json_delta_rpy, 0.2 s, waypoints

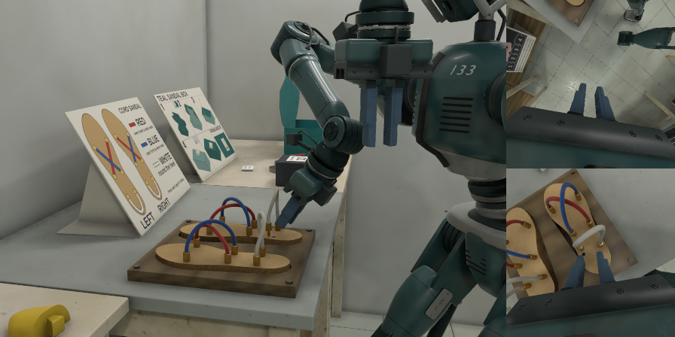R 421 -39 67, 35 -42 -84, -75 -66 1, 23. L 416 278 276, -1 1 -100, -99 11 1, 18. Base. Camera 757 845 375, -28 -93 -21, -96 29 0

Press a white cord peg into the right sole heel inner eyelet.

{"right": {"position": {"x": 15.6, "y": 8.7, "z": 1.5}, "rotation": {"roll": 3.7, "pitch": 3.4, "yaw": 0.1}}, "left": {"position": {"x": -0.1, "y": 0.0, "z": -0.3}}, "base": {"forward": 0.1, "left": 0.1, "turn_left": 0.0}}
